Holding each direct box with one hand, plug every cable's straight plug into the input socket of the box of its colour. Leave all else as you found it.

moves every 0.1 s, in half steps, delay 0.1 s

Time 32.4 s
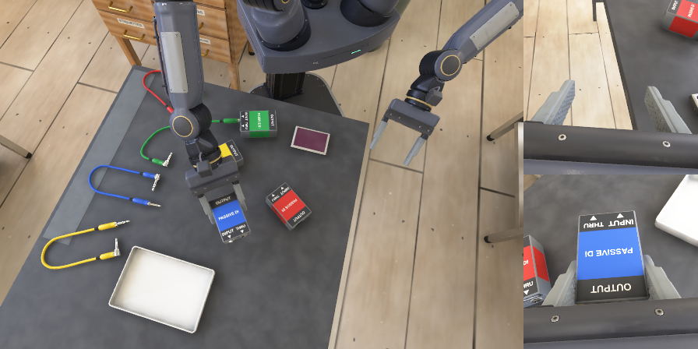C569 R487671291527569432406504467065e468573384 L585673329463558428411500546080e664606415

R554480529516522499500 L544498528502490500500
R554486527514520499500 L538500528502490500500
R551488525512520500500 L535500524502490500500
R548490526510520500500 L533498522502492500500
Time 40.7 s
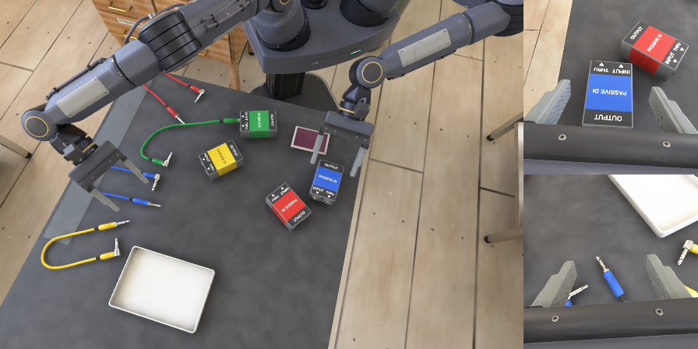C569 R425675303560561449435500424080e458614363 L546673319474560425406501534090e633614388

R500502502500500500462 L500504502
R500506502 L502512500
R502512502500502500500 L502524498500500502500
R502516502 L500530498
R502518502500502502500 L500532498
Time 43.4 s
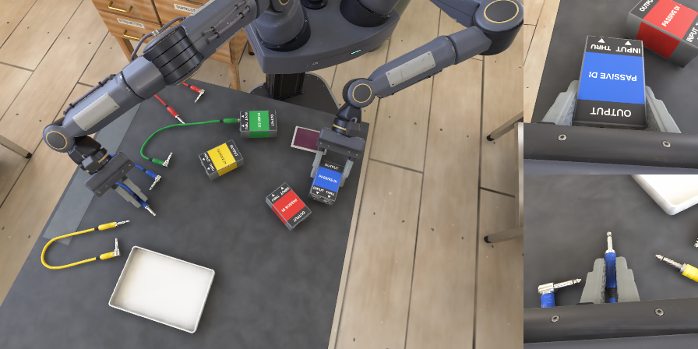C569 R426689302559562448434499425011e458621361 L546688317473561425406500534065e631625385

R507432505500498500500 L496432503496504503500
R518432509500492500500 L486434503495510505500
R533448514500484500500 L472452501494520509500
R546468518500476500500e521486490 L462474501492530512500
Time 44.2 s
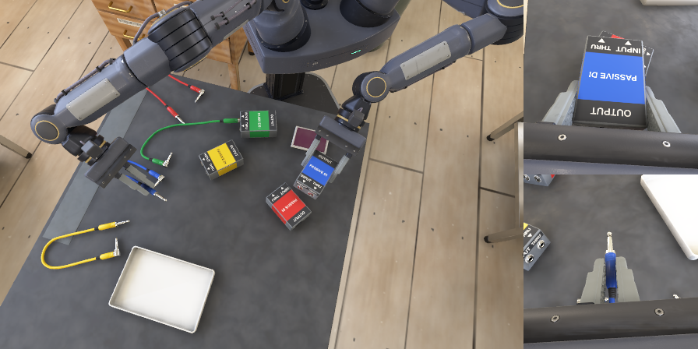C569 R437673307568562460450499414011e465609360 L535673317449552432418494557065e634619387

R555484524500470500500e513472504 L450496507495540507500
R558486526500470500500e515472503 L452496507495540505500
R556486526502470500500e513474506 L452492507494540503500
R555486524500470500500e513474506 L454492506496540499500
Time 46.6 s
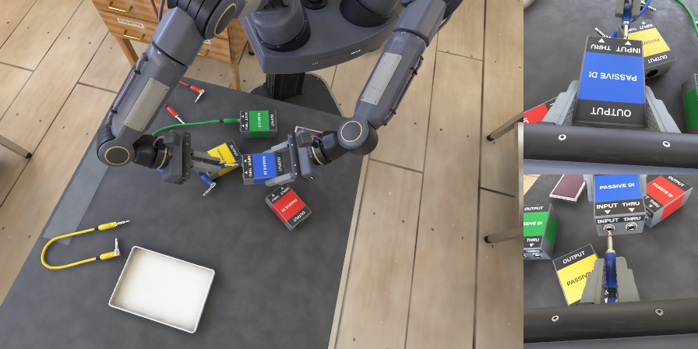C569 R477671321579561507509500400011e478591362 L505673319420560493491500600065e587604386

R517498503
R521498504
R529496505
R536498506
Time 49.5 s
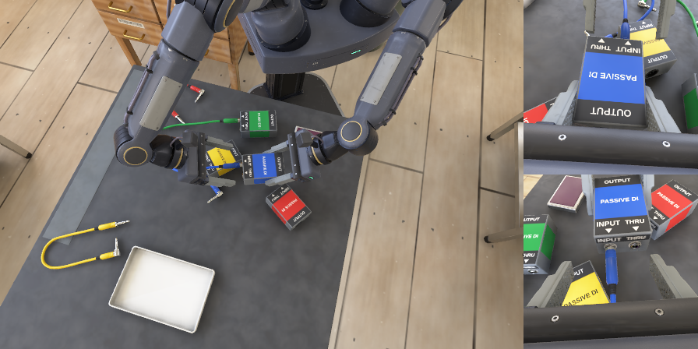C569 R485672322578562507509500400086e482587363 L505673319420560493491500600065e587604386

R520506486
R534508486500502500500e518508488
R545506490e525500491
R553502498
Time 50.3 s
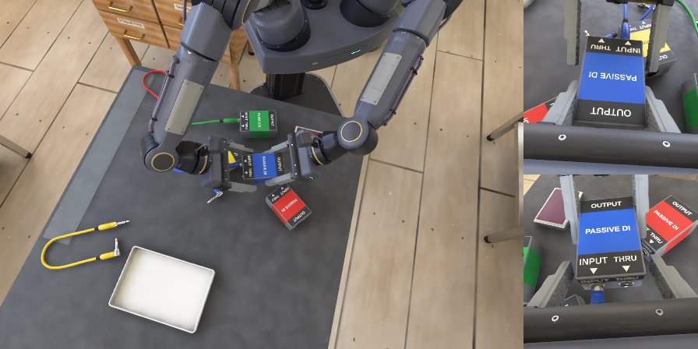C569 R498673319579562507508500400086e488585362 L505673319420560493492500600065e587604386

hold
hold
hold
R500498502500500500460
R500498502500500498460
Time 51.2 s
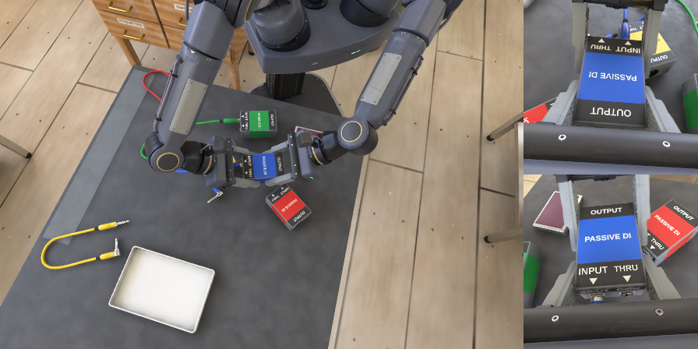C569 R500674319579561507508500400065e489585362 L505673319420560493491500600065e587604386

R500498502500500500490
R502498502500500500490
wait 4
L501498504500500500517
hold
hold
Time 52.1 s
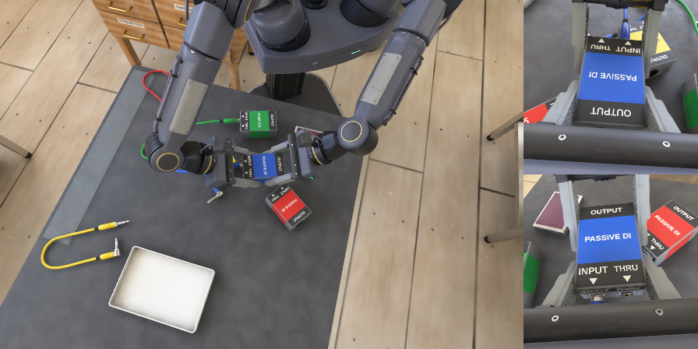C569 R500674319579561507508500400065e489585362 L505673319421560493491500600065e587604386

L500498502
hold
hold
L511498504
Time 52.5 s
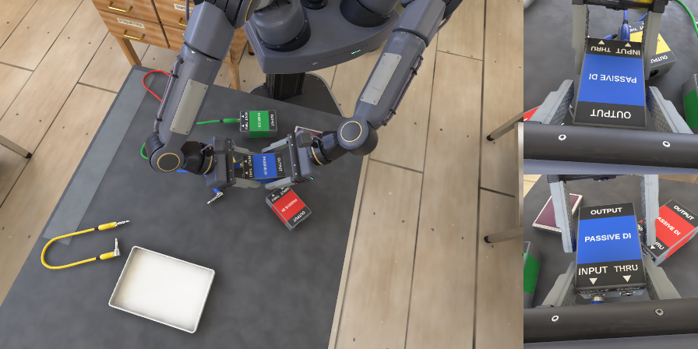C569 R500674319579561507508500400065e489585362 L505673319420560493491500600082e586604386

L530496507
R496496499 L545490500
R490496490500504500500 L555484490
R477498474500508500500 L537482471
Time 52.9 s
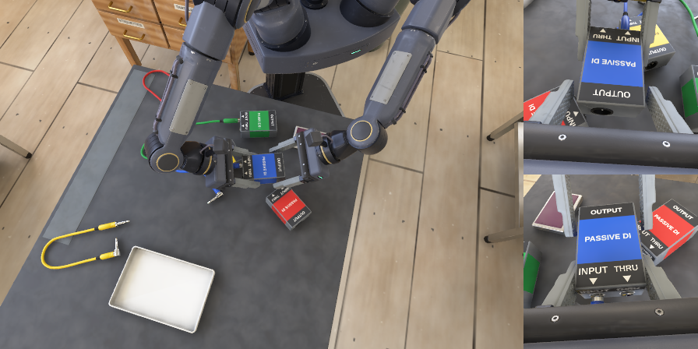C569 R499674318579561507508500400065e489585362 L511672319420560493491500600082e590602386

R465498456498514500500 L505478448
R455500445498516500500 L477480443
R447500437498518500500 L479486461
R447500435500520498500 L496494491
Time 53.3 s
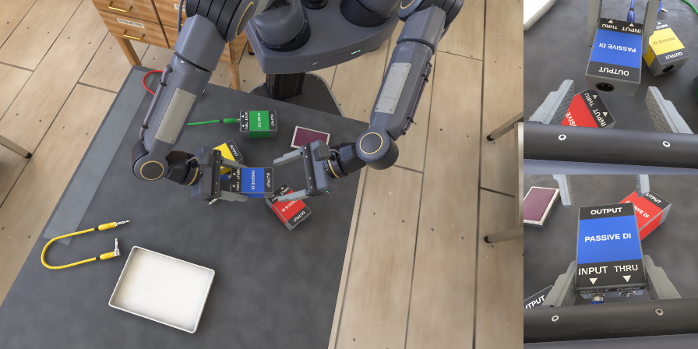C569 R491674309579562499499500400065e485590360 L512669309421561494492499600082e587610384

R452500440500518498500 L517504527
R455502443498518500500 L533512557
R465516456498514500500e483552483 L534514565
R476534468498510500500 L528510554
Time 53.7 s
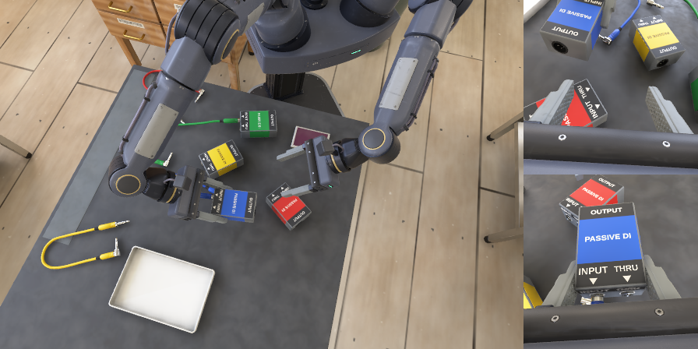C569 R481675296578562489486500401065e479600357 L515670315420560493491500600082e590605385

R487552482500506500500 L516506534
R495552495
R498540502 L501500506
R500520502
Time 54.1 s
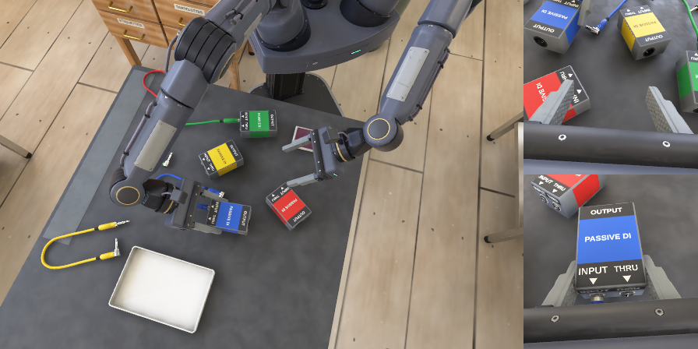C569 R479686292577562486482500402065e477610354 L518672320420560493491500600082e596599387

R500508502
hold
hold
hold
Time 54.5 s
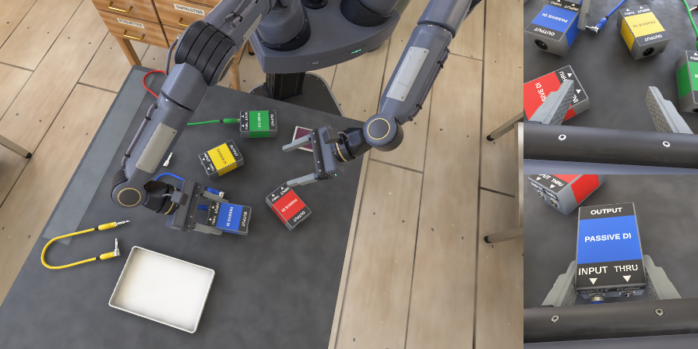C569 R479687292578562487482501402065e476612353 L518672321420560493491500600082e596599387

R500502502
R500498498
R500498488496500501500
R498498478
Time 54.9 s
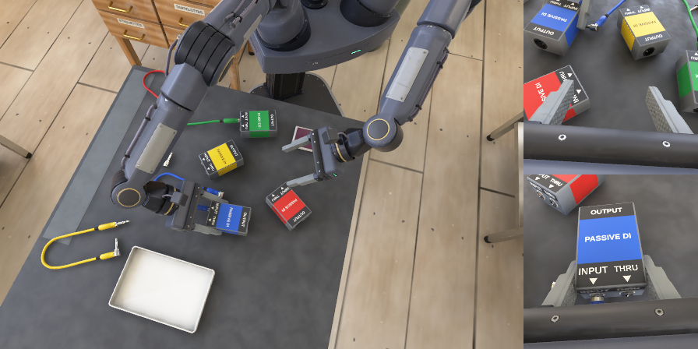C569 R479687291577562486482500402065e476612353 L518672321421560493491500600082e596599387

R498500478 L503496504
R497506484498500498500
R499508494
R500508498
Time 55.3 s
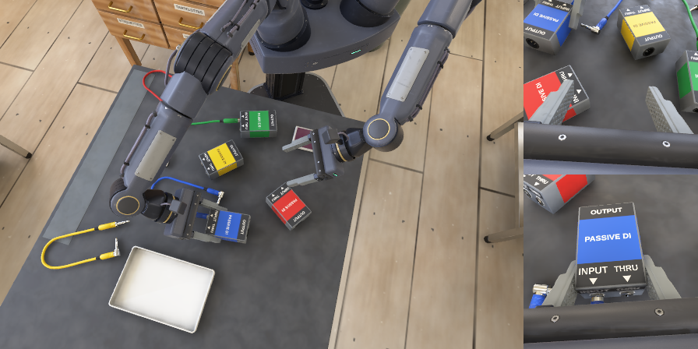C569 R478688287578561486483499401065e475617353 L518672321421560493491500600082e596599387

hold
R500508500
hold
hold
R500508500498500502515 L500498502500500500508
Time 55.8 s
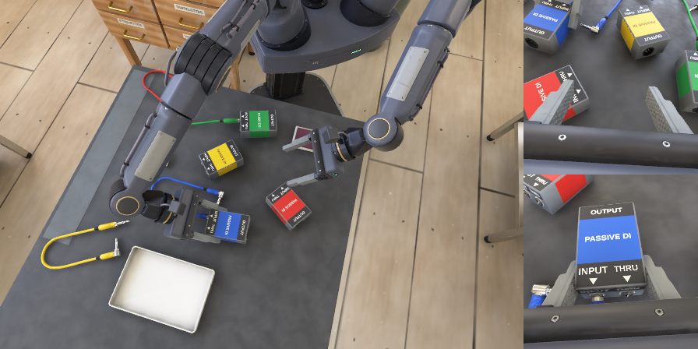C569 R478688287578561486483500402065e474618353 L518672321420560493491500600082e596599387

hold
hold
R500506502498500500500
hold
hold
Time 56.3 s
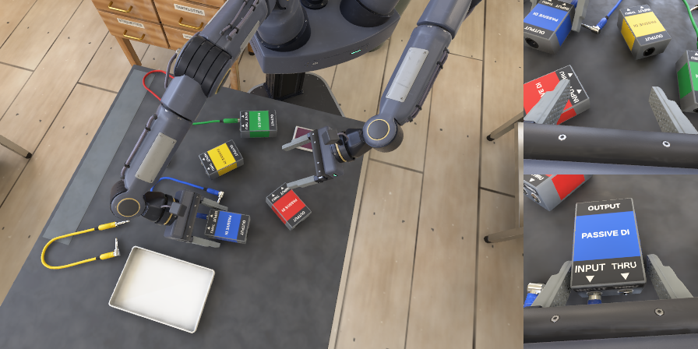C569 R478689287578561486483499402080e474619352 L518672320421560494491499600090e596599387

R500488502 L497498505500498500500
R496470503 L488500510500494498500
R491446506500502500500 L473500519501488494500
R483426507500506500500 L459498530502482489500
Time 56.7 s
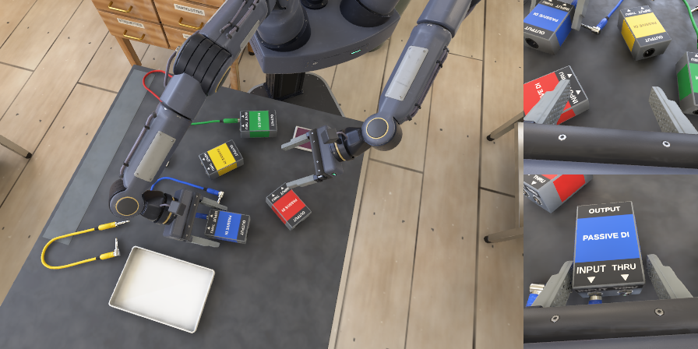C569 R477687287578561485482499402080e474617353 L517672321421561492490499599090e596598387

R476430504500514500500 L452498535504478487500
R469452500500524500500 L446500539504478487500
R465480498500532500500 L448500536502478487500
R461492497500538500500e502468512 L448500536502476487500
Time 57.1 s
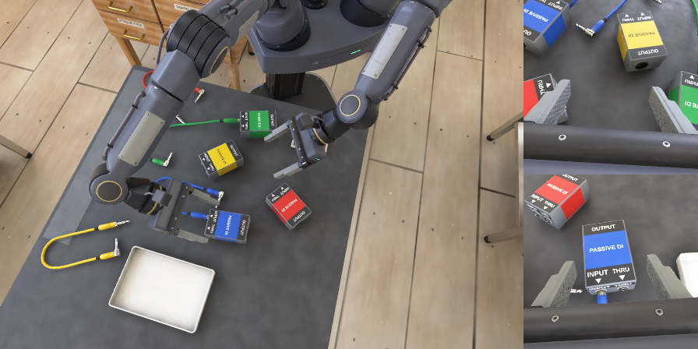C569 R473675287576561478473499404080e473607356 L507672327428567483476499597090e587590392

R461496497500540500500 L448498536504476487500
R461498497498542500500 L446500539504476489500
R459498498498540500500 L455500533502480489500
R459498498500540500500 L466500525502484491500
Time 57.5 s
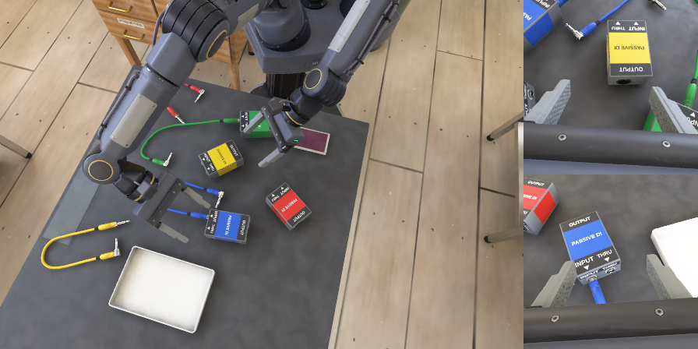C569 R464674286567561458448499415080e474600359 L496672334437573474460499592090e572584402

R457498496500540500500 L481498516501490494500
R459498498500540500500 L493498507
R457498498500542500500
R457498500500542500500
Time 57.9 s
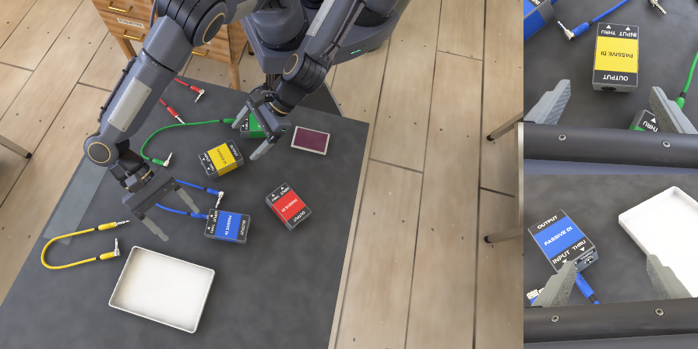C569 R455674285553561441426499433080e473594362 L491672338443576470453500588090e563583408

R457498500500542500500
R457496500500540500500
R455498500500540500500e511486504
R455498500500540500500e513490502
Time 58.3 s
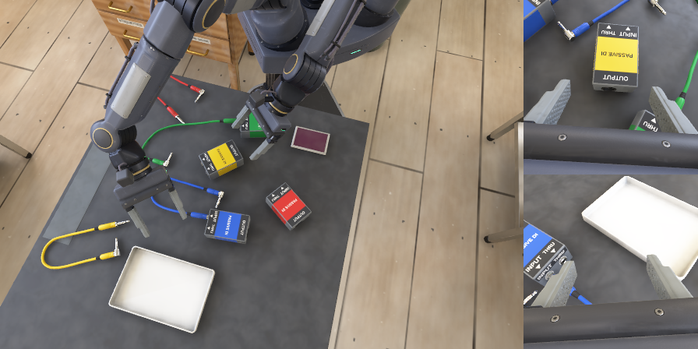C569 R446674284534561428410500457080e474589365 L491672338443576470453500588090e563583408

R454498503500542500500
R456498502500542500500
R454498503500542500500
R456498502500540500500
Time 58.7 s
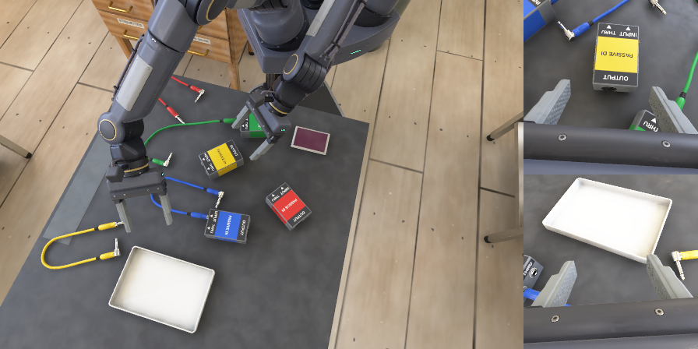C569 R437674284512561421401500485080e476586366 L491672338443576470453500588090e563583408

R456498504500540500500
R456498506500540502500
R454498506500542502500
R456498506500542500500
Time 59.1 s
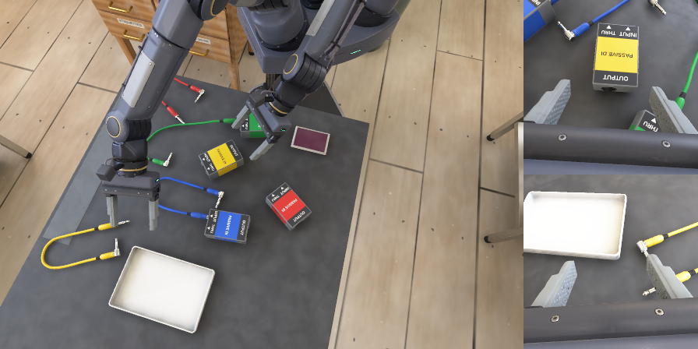C569 R427675284489561421401500514080e478585367 L491672338443576470453500588090e563583408

R456498506500540500500
R454498506500542500500
R454498506498542500500
R457496508498542500500
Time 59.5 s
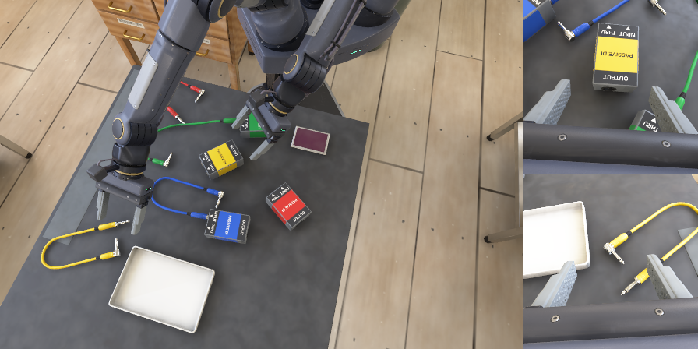C569 R418675285467561428409500541080e481585365 L491672338443576470453500588090e563583408

R457496508500540500500
R457496508500540500500
R463498509500534500500
R475498507500526502500
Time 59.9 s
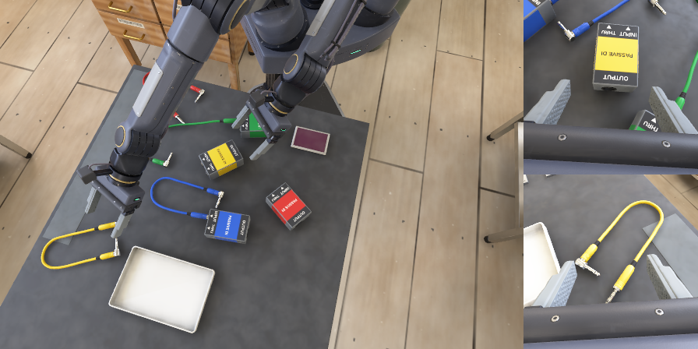C569 R409675286448561440425501566080e485588361 L491672338443576470453500588090e563583408

R485498507500516502500
hold
hold
hold
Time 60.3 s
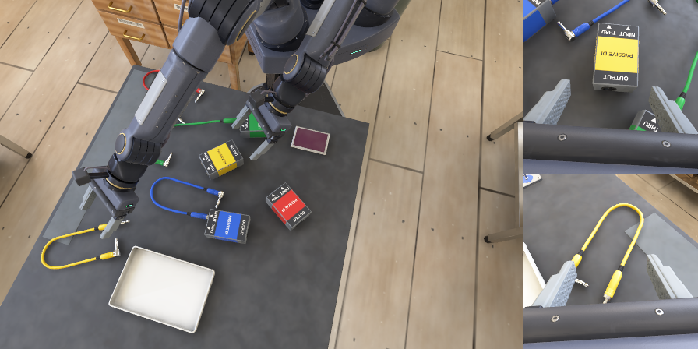C569 R405675287441561447434500575080e487591359 L491672337443576470453500588090e563583408

R500500502500500500462
R500506502
R498512500
R498516500
R498516500
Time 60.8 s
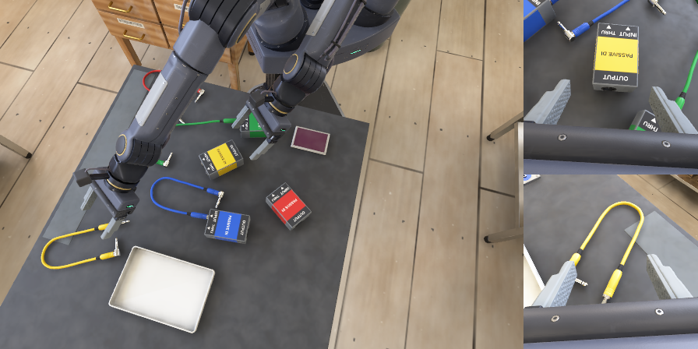C569 R405677287441561447434500575078e487592358 L491672338443576470453500588090e563583408

R500518502
R500518502
R500520502502500500500
R498528500
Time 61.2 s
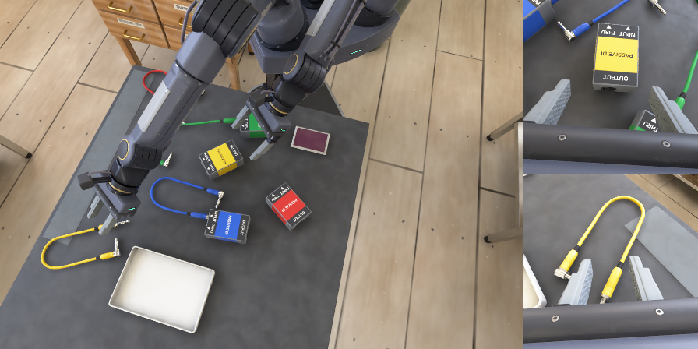C569 R404681287441561447434500575042e487596356 L491672337443576470453500588090e563583408

R498534500
R500532500
R500522502
R500510502
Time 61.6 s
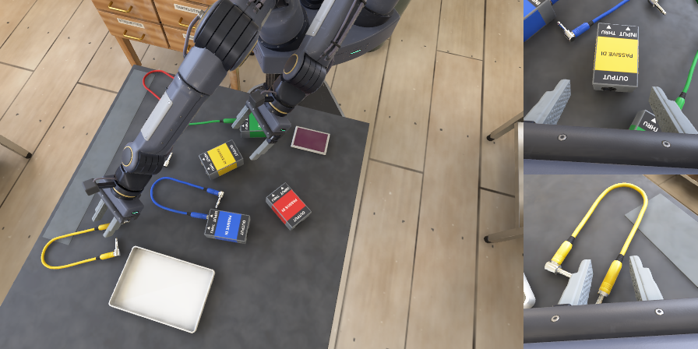C569 R404687286441562448434500575042e488601353 L491672337443576470453500588090e563583408

hold
hold
R501496504
R501496504500500500460
R500496502500500500460
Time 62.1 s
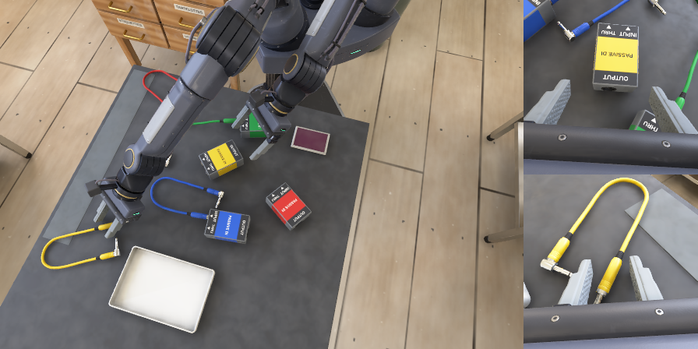C569 R404689286441562448434500575042e488603353 L491672338443576470453500588090e563583408

R502498502498500500460
hold
R503498504500500500469
hold
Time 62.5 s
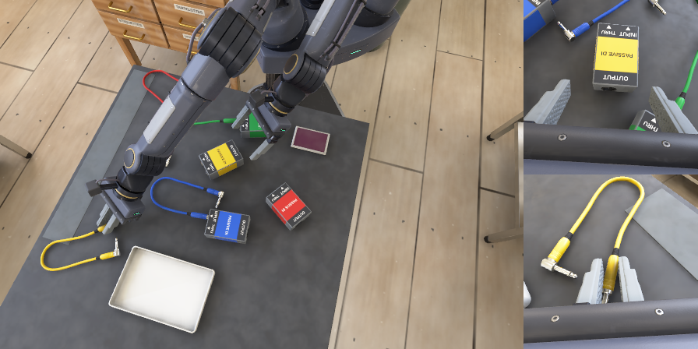C569 R404689286441561448434500575012e489604352 L491672337443576470453500588090e563583408

hold
hold
R500494502 L503498504
R500482502 L510498508
R500464502 L521498516
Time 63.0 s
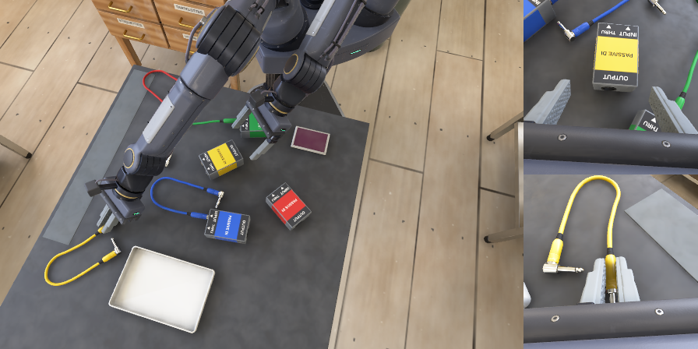C569 R404689286441562448434500575011e488603353 L491672338443576470453500588090e563583408

R503442504500502500500 L538498530
R503432507500506498500 L545498536500500502500
R506444513501516496500 L543498535
R509468517503526493500 L531498525
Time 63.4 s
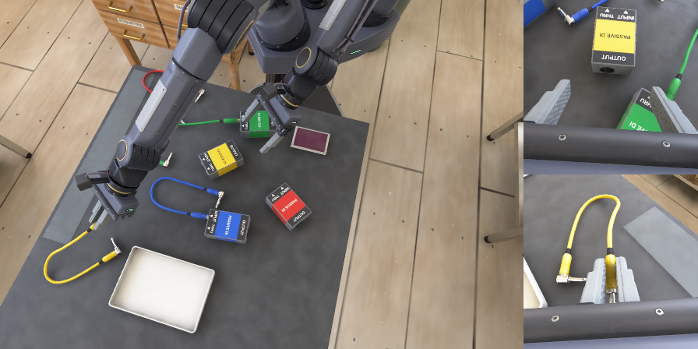C569 R404678287440562450436501577011e486594357 L499672343443576470453500588090e570578408

R513488518503534493500 L517498513
R514498522503538493500
R515502524503540495500e514510489 L501500504
R513500524504540497500e510514490
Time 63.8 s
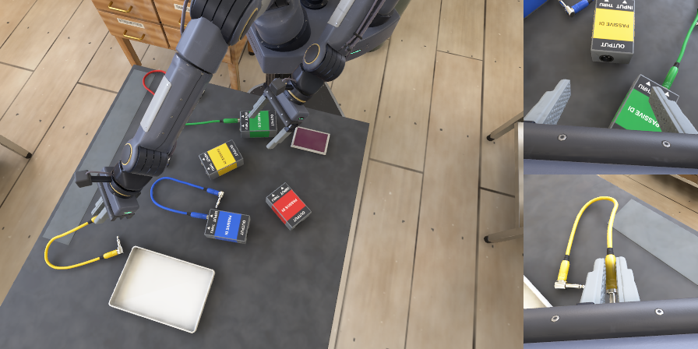C569 R406676291433566466456501590011e487591359 L502672345442576470453499588090e574576408

R515498524504540499500e514518485
R517500525504540499500e510522486
R515500526502540502500e503524485
R513500526501542504500e503530485
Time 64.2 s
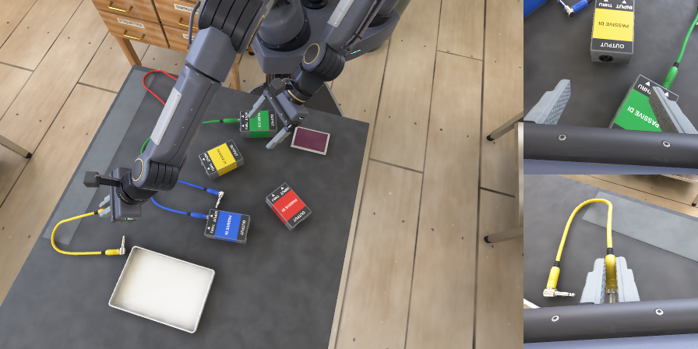C569 R409676295427568488483499599011e490594357 L502673345442576470453499588090e574576408

R515498524501542506500e503532483
R517498523501540506500e495534485
R515498524499540506500
R515502524499538506500
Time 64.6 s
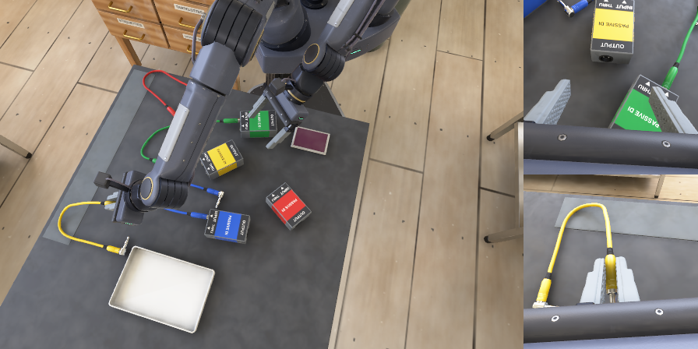C569 R412676299424565510512499599011e490599354 L502672345442576470453499588090e574576408

R513518518499530506500
R509536515499522506500e485550485
R504550509499512504500
R501550506
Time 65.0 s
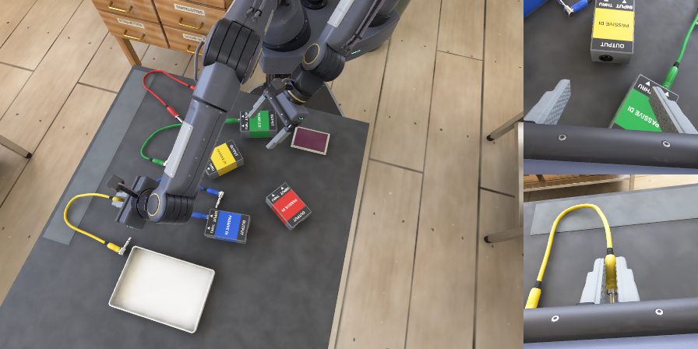C569 R414682302425562525531500595011e489607351 L502672345442576470453499588090e574576408

R502536502500500500500
R502520502
R500506502
hold
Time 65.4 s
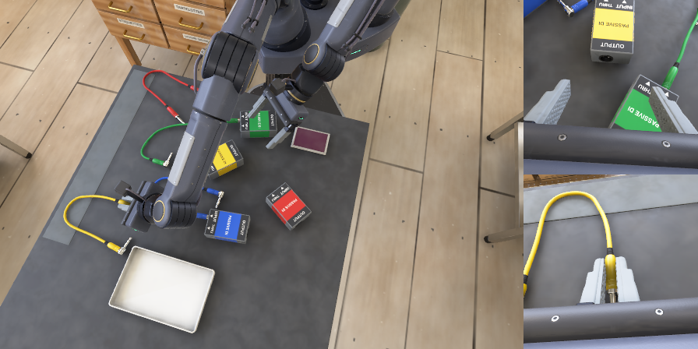C569 R414689302425562525532500595011e488613349 L502672345442576470453499588090e574576408

hold
hold
R502496502500500500525
hold
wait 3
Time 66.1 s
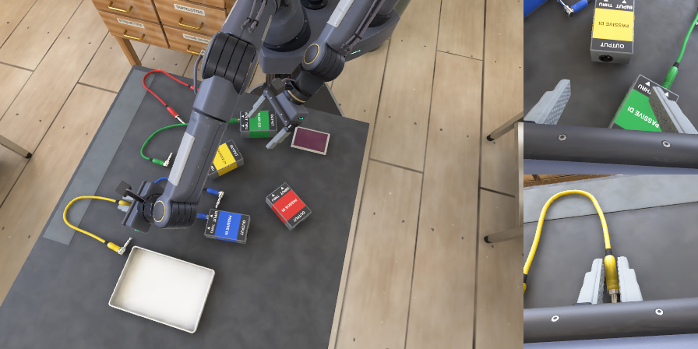C569 R414689302425562525532500595022e488613349 L502672345442576470453499588090e574576408

hold
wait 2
R501488504 L496498499
R502470502 L489498494
R504446501 L473498489
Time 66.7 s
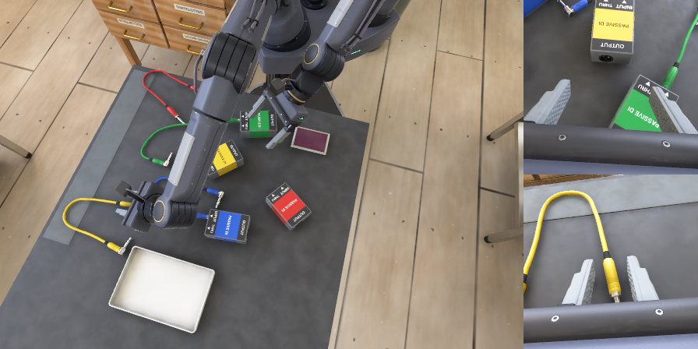C569 R414688303425562525532500595036e488613349 L501672345442576470453499588090e574576408

R504426501500496498500 L460498481
R502428500502486498500 L449498475
R502452500504476497500 L444498472
R500480498503468495500 L444498470500500500500
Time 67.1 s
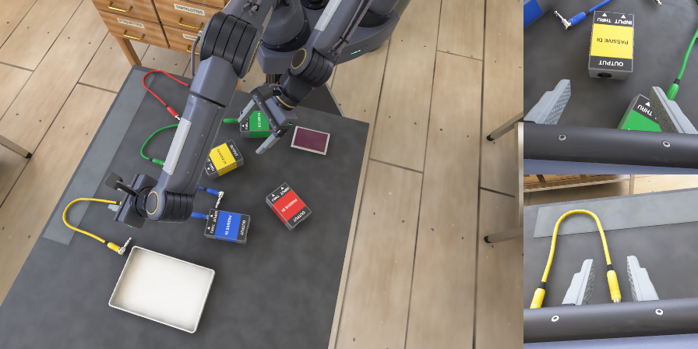C569 R414676302425562522528500596036e488603352 L494672341443576470453499588090e566580409

R500492498503464493500 L446498471
R498496498503462493500e502456522 L453498476
R500498498501460494500 L465498484
R500498498501460494500 L480498490
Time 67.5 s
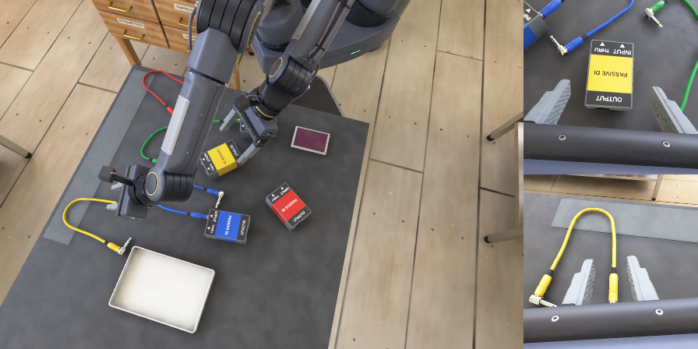C569 R414674301424565506504496600036e489593357 L482673335443576470453499588090e556588408

R500500500499462492500
R500500498499462492500
R500498498497460493500
R502498498497460493500
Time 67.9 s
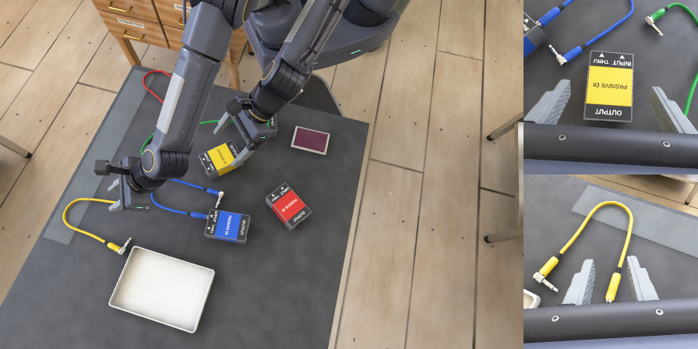C569 R414674300429568485476497597036e487585363 L480673333443576470453499588090e553591408

R502498500497460494500
R502498500497462494500 L500498502
R502498500495462495500
R502498500493462493500
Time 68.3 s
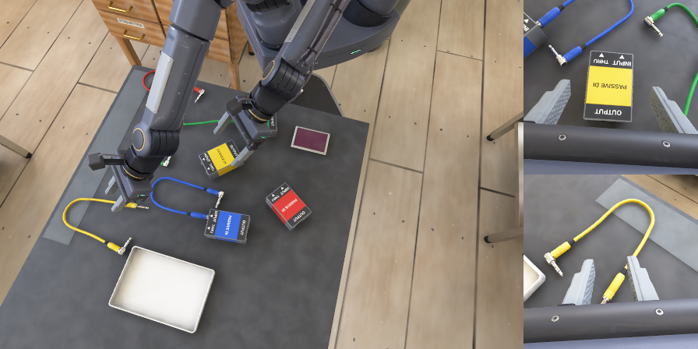C569 R414674300439571465450500587036e483580368 L480673333443576470453499588090e554591408

R502500500495460495500
R502498500495460495500
R504498499493460495500
R504498501493464497500e417502558
